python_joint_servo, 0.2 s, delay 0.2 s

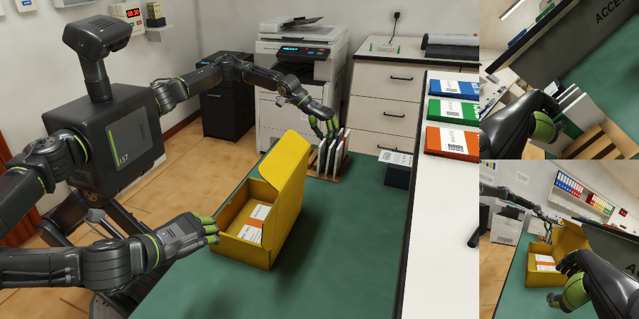R joints 88 70 -82 91 147 -63 -49, 461 -234 957, -11 51 -85, 44 79 42, 47, tips 15 16 124, 21 78 126, 4 78 125, -13 78 122, -27 81 109. L joints 111 72 -113 93 81 -34 19, 583 397 909, 28 -5 -96, -95 15 -29, 2, tips 17 -41 122, 23 -59 125, 4 -57 124, -12 -56 121, -27 -57 109. Torso joints 290. Base. Camera 798 -637 1460, -40 75 -52, 89 44 -5
right.servo_j([1.537, 1.214, -1.439, 1.589, 2.574, -1.107, -0.850])
right.gripper.move(0.047)
right.move_thumb(0.015, 0.016, 0.124)
right.move_index(0.021, 0.078, 0.126)
right.move_middle(0.004, 0.078, 0.125)
right.move_ring(-0.013, 0.078, 0.122)
right.move_little(-0.027, 0.081, 0.109)
left.servo_j([1.938, 1.265, -1.972, 1.632, 1.419, -0.600, 0.324])
left.gripper.move(0.002)
left.move_thumb(0.017, -0.041, 0.122)
left.move_index(0.023, -0.059, 0.125)
left.move_middle(0.004, -0.057, 0.124)
left.move_ring(-0.012, -0.056, 0.121)
left.move_little(-0.027, -0.057, 0.109)
torso.move(0.290)
base.move(0.000, 0.000, 0.000)

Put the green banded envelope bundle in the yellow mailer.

right.servo_j([1.538, 1.214, -1.438, 1.590, 2.574, -1.107, -0.849])
right.gripper.move(0.048)
right.move_ring(-0.013, 0.079, 0.122)
left.servo_j([2.035, 1.254, -1.999, 1.624, 1.474, -0.661, 0.297])
left.gripper.move(0.000)
left.move_thumb(0.019, -0.066, 0.110)
left.move_index(0.020, -0.041, 0.118)
left.move_middle(0.005, -0.051, 0.121)
left.move_ring(-0.012, -0.053, 0.120)
torso.move(0.289)
